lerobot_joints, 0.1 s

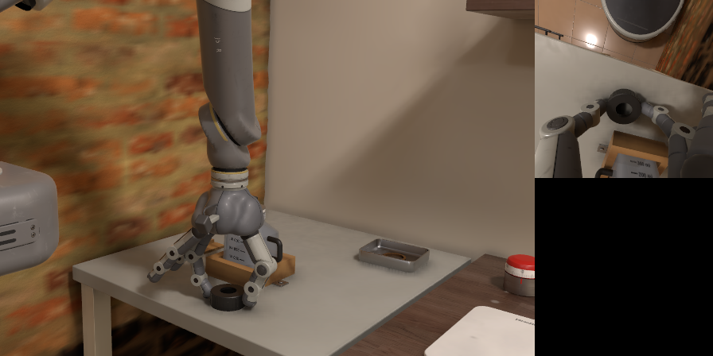R joints 13 45 20 116 -43 29 -78, 530 36 27, 0 0 -100, -26 97 0, 55, tips 0 -40 176, 30 124 158, 0 38 178, -30 124 157. Torso joints 913. Base. Camera -159 -594 420, 76 61 -21, 63 -78 3
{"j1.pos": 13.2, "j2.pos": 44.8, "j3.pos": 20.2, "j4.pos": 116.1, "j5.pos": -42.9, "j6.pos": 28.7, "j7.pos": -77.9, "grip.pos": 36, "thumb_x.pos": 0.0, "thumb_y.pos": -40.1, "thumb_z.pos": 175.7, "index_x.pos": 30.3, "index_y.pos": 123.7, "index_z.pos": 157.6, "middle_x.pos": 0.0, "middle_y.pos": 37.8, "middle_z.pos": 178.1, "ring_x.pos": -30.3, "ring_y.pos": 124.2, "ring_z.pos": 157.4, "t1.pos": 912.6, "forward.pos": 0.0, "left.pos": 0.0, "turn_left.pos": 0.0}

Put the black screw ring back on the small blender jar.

{"j1.pos": 13.3, "j2.pos": 44.6, "j3.pos": 20.4, "j4.pos": 116.2, "j5.pos": -42.9, "j6.pos": 28.9, "j7.pos": -78.1, "grip.pos": 25, "thumb_x.pos": 0.0, "thumb_y.pos": -25.1, "thumb_z.pos": 171.7, "index_x.pos": 30.3, "index_y.pos": 115.6, "index_z.pos": 163.6, "middle_x.pos": 0.0, "middle_y.pos": 13.8, "middle_z.pos": 171.0, "ring_x.pos": -30.3, "ring_y.pos": 116.2, "ring_z.pos": 163.4, "t1.pos": 912.6, "forward.pos": -0.1, "left.pos": 0.0, "turn_left.pos": 0.0}
